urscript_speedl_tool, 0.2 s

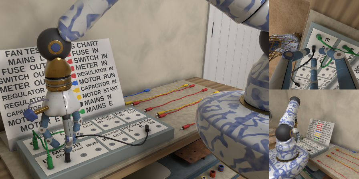R -175 354 586, 1 100 0, -49 0 87, 29, tips 0 -22 146, 20 12 146, -19 11 146. Base. Camera 461, 0 34 94, 100 0 0

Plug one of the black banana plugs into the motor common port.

speedl(in_tool([0.049, 0.002, -0.130, 0.02, 0.02, -1.26]), a=5)
rq_move(202)
set_thumb([0.000, 0.000, 0.000])
set_index([-0.003, -0.002, 0.005])
set_middle([0.000, 0.000, 0.000])
set_base([0.000, 0.000, 0.00])
